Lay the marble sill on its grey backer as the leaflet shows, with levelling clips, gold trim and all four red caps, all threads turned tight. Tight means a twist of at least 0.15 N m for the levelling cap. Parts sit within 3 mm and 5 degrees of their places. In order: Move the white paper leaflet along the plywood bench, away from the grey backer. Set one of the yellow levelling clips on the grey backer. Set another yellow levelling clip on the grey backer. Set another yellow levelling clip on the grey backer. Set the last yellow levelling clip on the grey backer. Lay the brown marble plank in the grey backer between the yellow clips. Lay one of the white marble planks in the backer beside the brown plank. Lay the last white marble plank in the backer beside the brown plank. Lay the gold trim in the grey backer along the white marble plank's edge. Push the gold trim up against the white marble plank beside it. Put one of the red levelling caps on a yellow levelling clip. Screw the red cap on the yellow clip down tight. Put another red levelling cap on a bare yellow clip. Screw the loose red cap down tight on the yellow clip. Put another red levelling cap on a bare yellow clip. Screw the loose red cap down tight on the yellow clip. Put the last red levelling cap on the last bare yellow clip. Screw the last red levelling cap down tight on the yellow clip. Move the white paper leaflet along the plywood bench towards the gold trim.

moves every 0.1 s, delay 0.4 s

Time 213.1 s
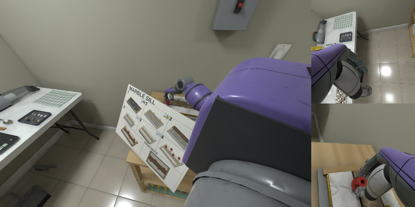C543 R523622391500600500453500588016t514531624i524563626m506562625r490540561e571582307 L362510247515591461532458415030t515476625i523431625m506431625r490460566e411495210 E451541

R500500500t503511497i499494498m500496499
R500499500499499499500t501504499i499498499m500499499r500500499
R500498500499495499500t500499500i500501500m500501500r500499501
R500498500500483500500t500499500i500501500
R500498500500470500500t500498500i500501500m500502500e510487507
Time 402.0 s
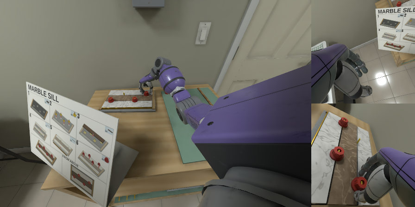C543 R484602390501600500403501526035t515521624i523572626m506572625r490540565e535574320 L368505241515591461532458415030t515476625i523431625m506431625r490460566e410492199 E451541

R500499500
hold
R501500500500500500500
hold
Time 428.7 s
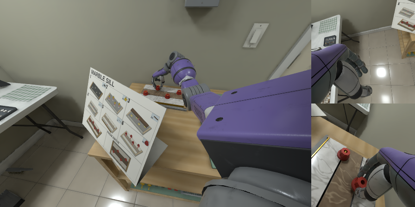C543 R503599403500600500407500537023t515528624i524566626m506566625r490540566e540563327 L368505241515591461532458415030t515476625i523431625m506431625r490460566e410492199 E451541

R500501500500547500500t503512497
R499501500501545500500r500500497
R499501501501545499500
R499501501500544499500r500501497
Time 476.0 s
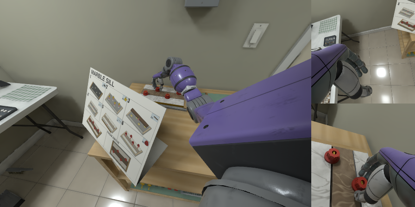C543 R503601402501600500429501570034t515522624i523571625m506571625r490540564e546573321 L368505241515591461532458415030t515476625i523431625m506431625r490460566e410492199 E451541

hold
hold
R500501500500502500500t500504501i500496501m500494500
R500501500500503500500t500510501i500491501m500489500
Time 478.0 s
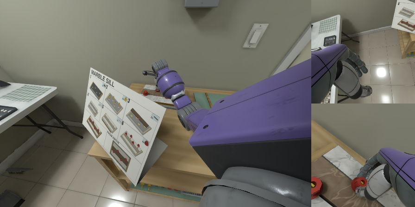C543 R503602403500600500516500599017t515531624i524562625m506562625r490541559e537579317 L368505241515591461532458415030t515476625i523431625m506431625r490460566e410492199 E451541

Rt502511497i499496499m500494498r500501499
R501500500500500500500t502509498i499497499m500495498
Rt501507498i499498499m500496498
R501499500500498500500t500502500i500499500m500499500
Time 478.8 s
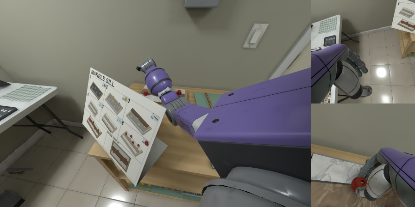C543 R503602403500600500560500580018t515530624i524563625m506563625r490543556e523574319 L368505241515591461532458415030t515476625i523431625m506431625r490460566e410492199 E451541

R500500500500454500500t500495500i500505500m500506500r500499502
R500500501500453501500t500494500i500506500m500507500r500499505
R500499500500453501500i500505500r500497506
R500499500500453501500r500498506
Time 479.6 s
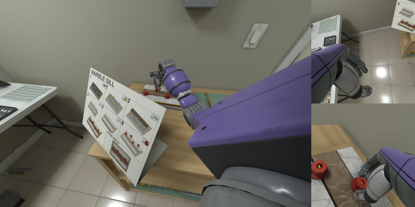C543 R503601402501600500462500593034t515522625i524571625m506572626r490540561e542578317 L368505241515591461532458415030t515476625i523431625m506431625r490460566e410492199 E451541

hold
R500500499
hold
hold
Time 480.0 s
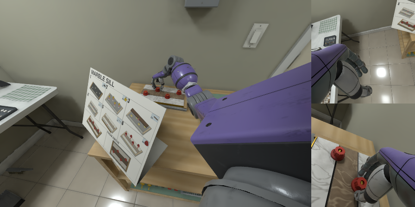C543 R503601403500600500417500556035t515522624i524571625m506572626r490540565e546569323 L368505241515591461532458415030t515476625i523431625m506431625r490460566e410492199 E451541

R501502501t500503500i500498500m500497500
R501503501499502500500t500509500i500492500m500491500
R500501500499505500500t500504500i500496501m500497500
R500500500500507500500t501506499i500498500m500497499r500500499
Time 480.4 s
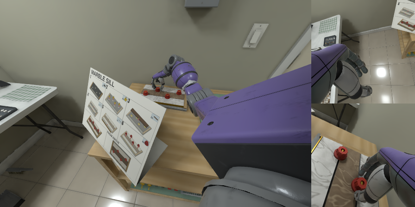C543 R503601403500600500412500548035t515522624i524571625m506572626r490540566e545567324 L368505241515591461532458415030t515476625i523431625m506431625r490460566e410492199 E451541

R500500500500511500500t501508498i499497499m500495498r500500498
R500501500500518499500t501509498i499495499r500500497
R499502499500532499500t500508498i499495499m500495499r500500497e500521487
R500502499500544500500t501509498r500500497
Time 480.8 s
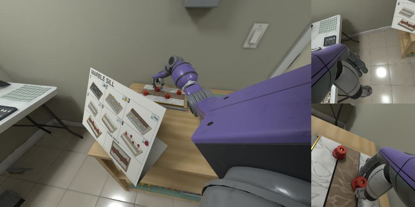C543 R503602403500600500415500552024t515528625i524566626m506567626r490540566e545568324 L368505241515591461532458415030t515476625i523431625m506431625r490460566e410492199 E451541

R500501500500549500500t502510497i499495498m500496498r500500497
R500501500500548499500t502512497i499494498m499495498r500500497
R500501501500547499500t502513496i499493498m499494498r500501497
R500501501500548499500m500495499
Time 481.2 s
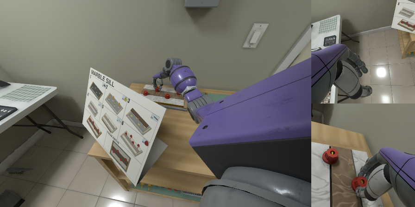C543 R503602403500600499439501579018t514531624i523565625m506564625r490540562e546573321 L368505241515591461532458415030t515476625i523431625m506431625r490460566e410492199 E451541

R500501501501548499500
R501501501501544499500t504513496m500497499r500501498
R500500501500528499500
hold
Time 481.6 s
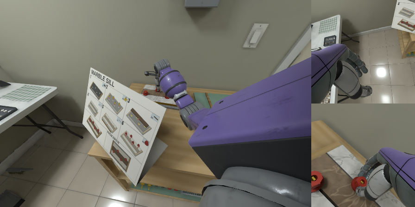C543 R503602403500600499506501600016t514531624i523564625m506562624r490541559e539579317 L368505241515591461532458415030t515476625i523431625m506431625r490460566e410492199 E451541

R500500501500502500500t508513497r500501499
hold
hold
R500500501500497500500t507510497i499496499
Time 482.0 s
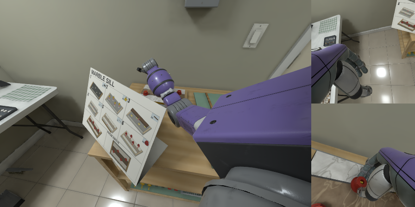C543 R503602403500600500554500584015t511532623i523563625m506562624r490542557e526576318 L368505241515591461532458415030t515476625i523431625m506431625r490460566e410492199 E451541

R500500501500491500500t502503500i500499500m500499500
R500500502499478500500t500499500i500501500m500501500
R500500501499464500500t500499500i500501500
R500500501500458500500t500499500i500502500m500503500
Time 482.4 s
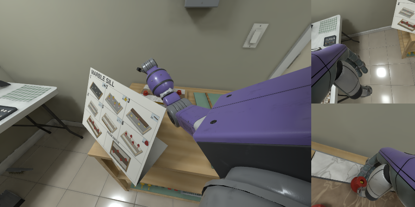C543 R503602402500600500554500584015t511532624i523563625m506562624r490543556e526576318 L368505241515591461532458415030t515476625i523431625m506431625r490460566e410492199 E451541

R500500500500456500500t500498500i500502500m500503500
R500500500499456501500t499497499i500504500m500505500
R500500500500459501500t499497499i500502500m500503500
R500499501500473501500t501497500m500503500r500498504
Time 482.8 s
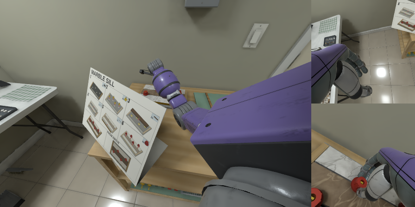C543 R503602403501600500519500598019t512529624i524565625m506562624r490543556e532578317 L368505241515591461532458415030t515476625i523431625m506431625r490460566e410492199 E451541

Rt503497501i500501500m500502501r500499505
Rm500502501r500499505
Rr500499506
Rt502503500i500498500m500498500r500499506
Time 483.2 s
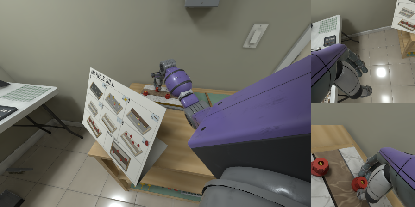C543 R503602403501600500461500592026t511526623i524568625m506567624r490543556e544578318 L368505241515591461532458415030t515476625i523431625m506431625r490460566e410492199 E451541

Rt501506500i500496500m500495500
hold
Rt500504500i500496500m500495500
Rt500504500i500496500m500495500
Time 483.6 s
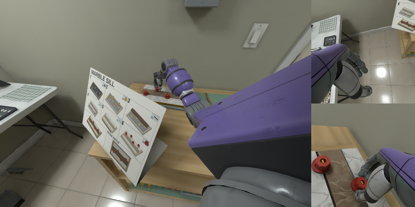C543 R503602403500600500458500591030t514524624i524569625m506569625r490540563e545577318 L368505241515591461532458415030t515476625i523431625m506431625r490460566e410492199 E451541

Rt500499500i500496500m500495500
Rt500501500i500499500m500499500
Rt501513496i499495498m500495497r500500498
Rt503525491i498490496m500490494r500500497
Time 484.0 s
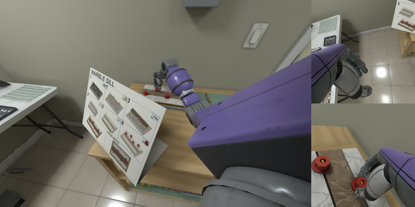C543 R503602403500600500458500591020t515529624i524565625m506564625r490540566e545577318 L368505241515591461532458415030t515476625i523431625m506431625r490460566e410492199 E451541

Rt504532486i498485494m499486492
R500500500501501500500t504530487m499486494r500500497
R500500499501507500500i498485495r500500497
R500500499500514500500
R500500499500517500500r500500497
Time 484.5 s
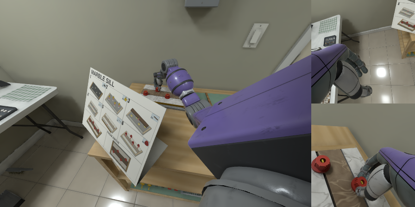C543 R503602403500600500458501591015t515531624i523563625m506561625r490540564e545577318 L368505241515591461532458415030t515476625i523431625m506431625r490460566e410492199 E451541

R500500500500517500500
R500500500500518500500m500485493r500501497
R500500500500518500500
R500500500500517500500
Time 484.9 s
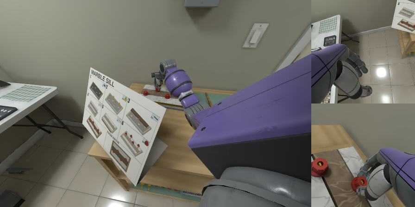C543 R503602402500600500470500595014t513533623i524563625m505561625r490540561e544578317 L368505241515591461532458415030t515476625i523431625m506431625r490460566e410492199 E451541

R501500500500518500500t510529488r500501498
R501500500500518500500
R501500500499518499500
R500500500499518500500t513529488r500501499
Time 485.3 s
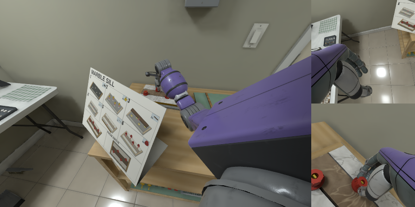C543 R503602402500600501496499600014t510533623i524561625m506562625r490541558e540580316 L368505241515591461532458415030t515476625i523431625m506431625r490460566e410492199 E451541

R500500500500517500500
R500500500500510500500
R500500500500504500500t516529488i496486495
hold
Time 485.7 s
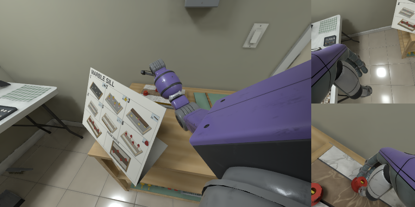C543 R503602402500600500519500598013t509533623i525561625m506561625r490542556e535579317 L368505241515591461532458415030t515476625i523431625m506431625r490460566e410492199 E451541

hold
Rt518529487i496485494
hold
hold
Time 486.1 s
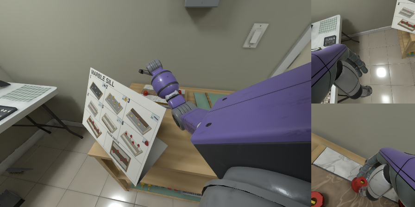C543 R503602402500600501534499594012t508534623i525561625m505560625r490543556e531579317 L368505241515591461532458415030t515476625i523431625m506431625r490460566e410492199 E451541

R500500500499498499500t510515495i497492497m500493496
R500500500499493499500t499500500i499500500m500500501
R500500500499481500500t500499500i500501500m500501500
R500500500499470500500t500499500i500501500m500502500
R500500500500465500500t500499500i500501500m500503500
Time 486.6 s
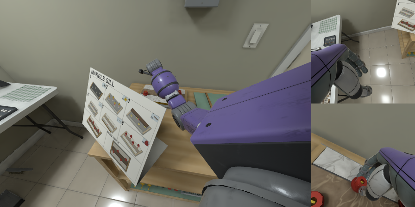C543 R503602402500600501533499594012t509534623i525561625m505560625r490543556e531579317 L368505241515591461532458415030t515476625i523431625m506431625r490460566e410492199 E451541

R499500500500465501500t500497500i500502500m500503500
R499500500500479501500t503491501i499507500m500507500r500499504
R500500500500493500500t505492501i499508500m501507500r500499505
Rt505495501i499504500m501505500r500499506
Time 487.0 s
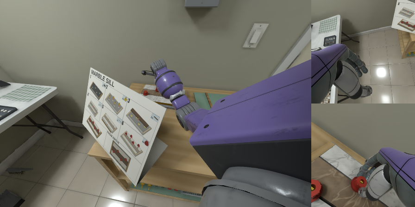C543 R503602402501600500514500599015t508532623i525564625m505561625r490543556e537579317 L368505241515591461532458415030t515476625i523431625m506431625r490460566e410492199 E451541

Ri499500500r500499505
Rt502505500i499497500m500497500r500498506
Rt501507500i499495500m500495500
Rm500495500
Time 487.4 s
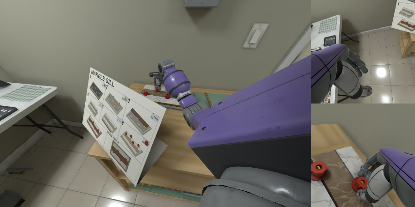C543 R503602402500600500474500597026t510526624i525569625m505567625r490542558e542579317 L368505241515591461532458415030t515476625i523431625m506431625r490460566e410492199 E451541

Rt501504500i500495500m500498500
R500500500t500504500i500495500m500501500
Rt500504500i500495500
Rt501506498i500497499m500496499r500500499
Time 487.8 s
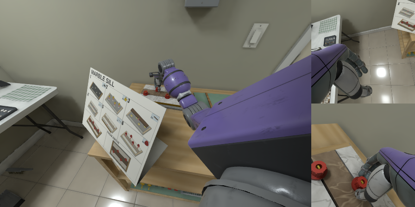C543 R503602402501600500474500597028t514526624i524570625m506569625r490540565e542579317 L368505241515591461532458415030t515476625i523431625m506431625r490460566e410492199 E451541

Rt502518494i499492497m500490497r500500497
Rt504528488i498486495m499485494
Rt504530487i498485494m499487494r500500497
R500499500500501500500t503523491i498487496m500490496r500500497
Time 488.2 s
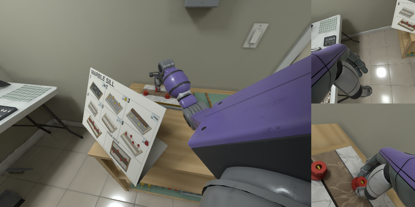C543 R503602402501600500474500597020t515531625i524565626m506567625r490540566e542579317 L368505241515591461532458415030t515476625i523431625m506431625r490460566e410492199 E451541

R500500500500507501500t502521492i498488496m500492497r500500497
R500500500500514501500r500500497
R500500500500517500500t503521492r500500497
R500500501500518500500
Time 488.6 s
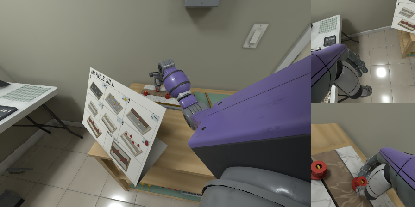C543 R503602402501600500474500597015t515533624i524564625m506562624r490540563e542579317 L368505241515591461532458415030t515476625i523431625m506431625r490460566e410492199 E451541

R500500501500518500500t506524491i498487496m500489496r500501498
R501500501500517500500t508527489i497487496m500487495r500501498
R501500500500517499500t510530487i497486495m499486494
R501500500500518499500t511530487m499485493r500501499
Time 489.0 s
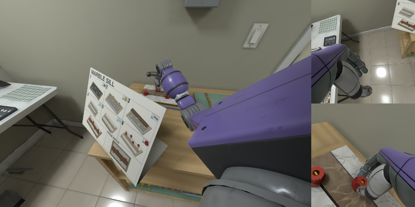C543 R503602402499600500487500599015t513533624i524564625m506563625r490540560e540580317 L368505241515591461532458415030t515476625i523431625m506431625r490460566e410492199 E451541

R501500500500519500500t513530487
R501499500500518500500t514530487r500502499
R501499500499518500500
R501499500499517500500t516530487
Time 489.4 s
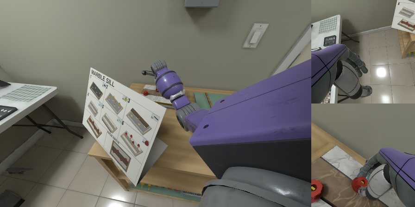C543 R503602402499600500516500599014t509533623i524562625m507563625r490541557e535579317 L368505241515591461532458415030t515476625i523431625m506431625r490460566e410492199 E451541

R500499500500511500500
Rt519530487i496486495
hold
Rt521530486i496485494
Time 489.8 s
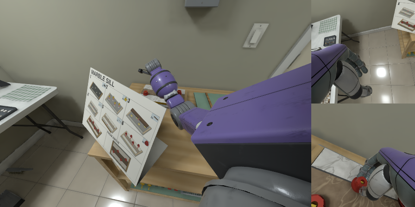C543 R503602402499600500541500591012t507534623i525561625m506562624r490543556e529578317 L368505241515591461532458415030t515476625i523431625m506431625r490460566e410492199 E451541

hold
hold
R500499500500498499500t512516495i497492497m499493497
R500499500500493499500t499500500i500499500m500499500
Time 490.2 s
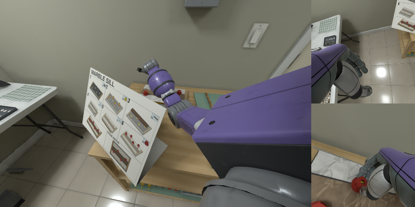C543 R503602402499600500549500587012t507535623i525562625m506562624r490543556e526577318 L368505241515591461532458415030t515476625i523431625m506431625r490460566e410492199 E451541

R500499501499478499500t500499500i500501500m500501500
R501499500499463500500t500499500i500501500m501502500
R500500500499457501500t500499500i500502500m500503500
R499500500500458501500t500498500i500502500m500503500
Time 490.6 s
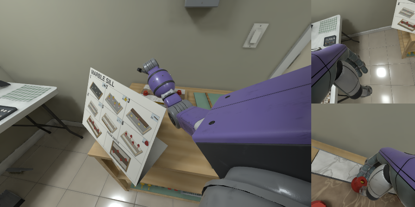C543 R503602402500600500548500588012t507534623i525562625m506562624r490543556e527577317 L368505241515591461532458415030t515476625i523431625m506431625r490460566e410492199 E451541

R500500500500474500500t504491500i499508500m500507500r500498504
R500500500500490500500t507490500i499507500m500505500r500499505
Rt507494501i499504500r500499506
Ri499499500r500499506
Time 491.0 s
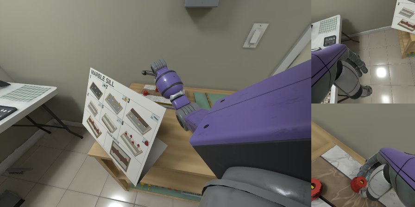C543 R503602402501600499503501600017t507532623i525564625m506564625r490543556e537579317 L368505241515591461532458415030t515476625i523431625m506431625r490460566e410492199 E451541

Rt502503501m500498501r500499506
Rt501506500i500496500m500496500
Ri500496500m500495500
Rt501505500i500496500m500495500
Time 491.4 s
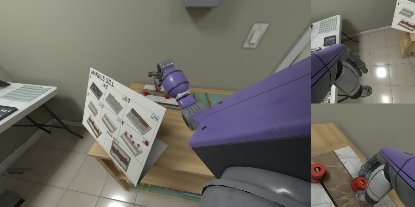C543 R503602403501600500479500598033t513523624i524571625m506570625r490542561e541579317 L368505241515591461532458415030t515476625i523431625m506431625r490460566e410492199 E451541

Rt500504500i500496500m500495500
Rt500504500i500496500m500495500
Rt500499500i500496500m500499500
Rt501510497i499496499m500495498r500500498
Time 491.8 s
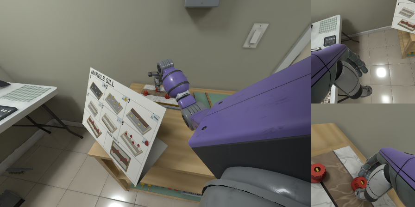C543 R503602403501600500479500598026t515527624i524568625m506567625r490541566e541579317 L368505241515591461532458415030t515476625i523431625m506431625r490460566e410492199 E451541

Rt502523492i498490497m499490495r500500497
Rt503527490i498488496m499487494
R500500499500501500500t503521493i498490497m500490496r500500497
R500501499500507501500t503521492i498489496r500500497
R500501499500514501500m500489495
